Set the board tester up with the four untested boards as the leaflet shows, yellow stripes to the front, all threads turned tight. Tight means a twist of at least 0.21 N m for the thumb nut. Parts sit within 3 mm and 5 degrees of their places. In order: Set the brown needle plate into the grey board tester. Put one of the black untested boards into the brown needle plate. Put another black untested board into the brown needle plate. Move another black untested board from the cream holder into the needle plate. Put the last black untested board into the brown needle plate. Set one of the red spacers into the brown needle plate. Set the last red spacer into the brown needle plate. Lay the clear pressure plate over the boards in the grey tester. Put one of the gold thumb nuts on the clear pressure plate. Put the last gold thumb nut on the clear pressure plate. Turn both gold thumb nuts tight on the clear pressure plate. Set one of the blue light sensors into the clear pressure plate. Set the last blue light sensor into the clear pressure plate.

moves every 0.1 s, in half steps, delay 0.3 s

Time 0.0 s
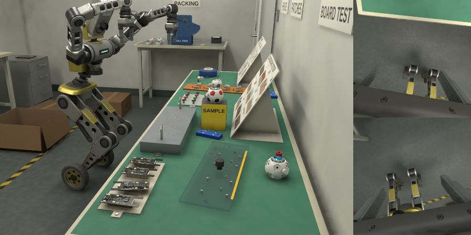C520 R428553738500600500467500405110e366518707 L493565816500600500467500406110e442528863

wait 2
R500502500 L500502500
Re498492496 Le502492506
Re498484492 Le504484508
Re498482492 Le504480510
Re498480490 Le504480510
Re498478490 Le506478512
Re500474488 Le506476512
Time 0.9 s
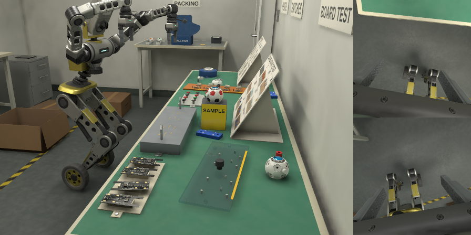C520 R428553738500600500467500405110e366517706 L493565816500600500467500406110e442527864

Re500472488 Le506472512
Re500470488 Le506470512
Re500470488 Le506470510
Re502470490 Le506470508
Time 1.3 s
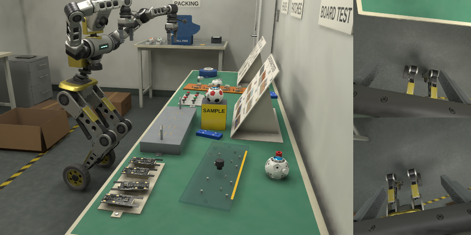C520 R428553738500600500467500405110e366512704 L493565816500600500467500406110e443522867

Re502470490 Le506472508
Re502470490 Le508472508
Re502470490 Le508472508
Re504468492 Le508472506
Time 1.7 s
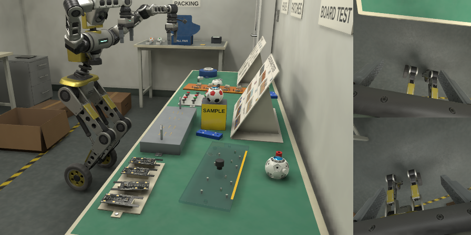C520 R428554738500600500467500405110e366505702 L493565816500600500467500406110e444515869

Re504470492 Le506472504
Re504474494 Le506474504
Re504476494 Le506480504
R500498500e504480496 L500498500e504482502
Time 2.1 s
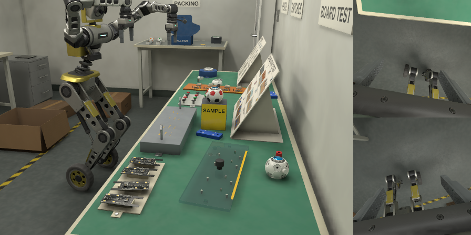C520 R428554738500600500467500405110e367498700 L493565816500600500467500406110e446509870

Re502484496 Le504486500
hold
Re500492498 Le502492500
hold
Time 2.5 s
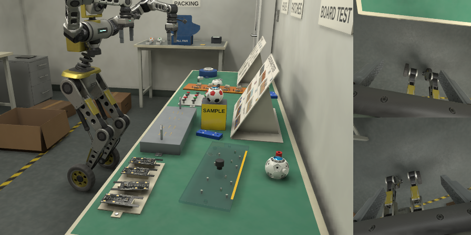C520 R428554738500600500467500405110e368493698 L493565816500600500467500406110e447504871

hold
hold
hold
hold
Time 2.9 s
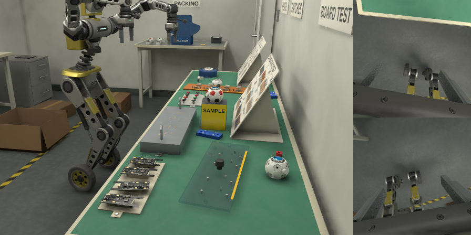C520 R428553738500600500467500405110e368491698 L493565816500600500467500406110e448502871

B500500497
B500500491
B500500482
B500500474
R498500498 L500500498 B500500467
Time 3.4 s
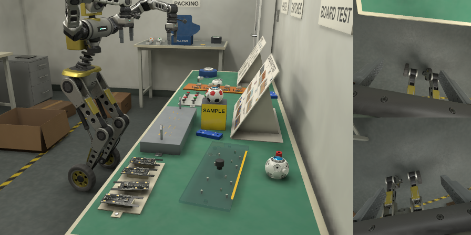C520 R428553737500600500467500406110e367491698 L493565815500600500467500406110e448502870

B500500460
B500500453
B500500447
L500498498 B500500441
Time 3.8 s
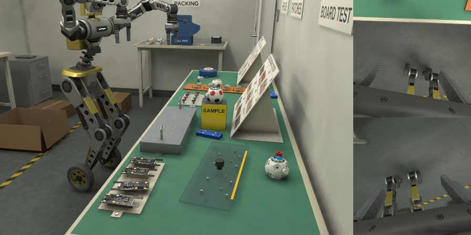C520 R422553732500600500460500408110e359491697 L493565805500600500460500408110e452502864

B500500435
B500500431
B500500427
L500500500 B500500424
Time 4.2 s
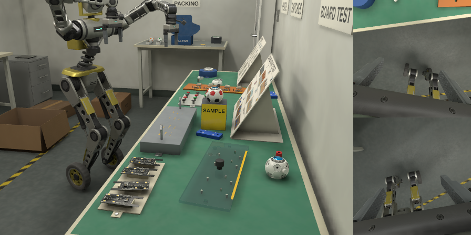C520 R409553722500600500446500416110e341491698 L491565782500600500446500416110e460502847

R498500500 B500500422
B500500420
B500500419
L498500500 B500500419
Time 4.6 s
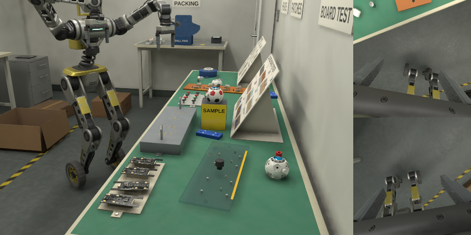C520 R389553712500600500428500430110e317491704 L482565752500600500428500430110e466502822

B500500420
B500500421
B500500423
B500500427
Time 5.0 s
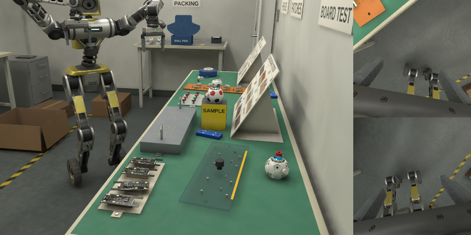C520 R364554707500600500413500450110e293491716 L464565723500600500413500450110e466502794

B500500431
L502500500 B500500435
B500500439
B500500445
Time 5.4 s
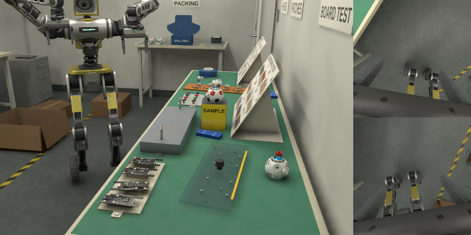C520 R340554708501600500404500472110e273491734 L441565699500600500404500472110e460502768

B500500452
B500500458
R502498498 L502500502 B500500465
B500500473
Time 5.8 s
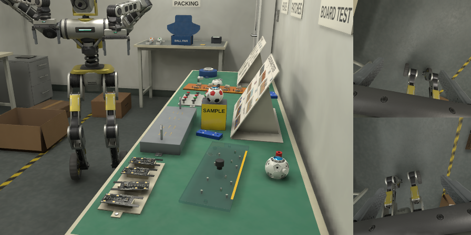C520 R321554712500600500400500491110e260491751 L419565685500600500400500491110e451502749

R502500500 B500500481
B500500488
L502500500
B503500501
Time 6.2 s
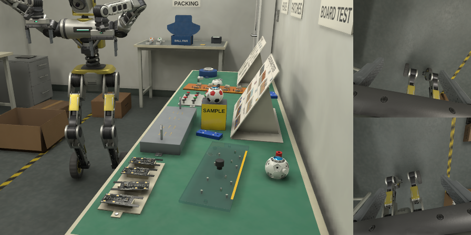C520 R311553716500600500400500502110e255491761 L405565679500600500400500502110e444502739

B508500504
B513500506
B518500508
B524500510
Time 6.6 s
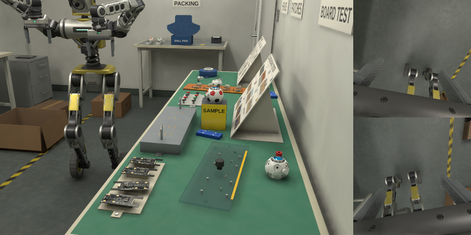C520 R309553717500600500400500504110e254491763 L403565678500600500400500504110e443502737

B529500512
B533501514
B537501516
B542501518
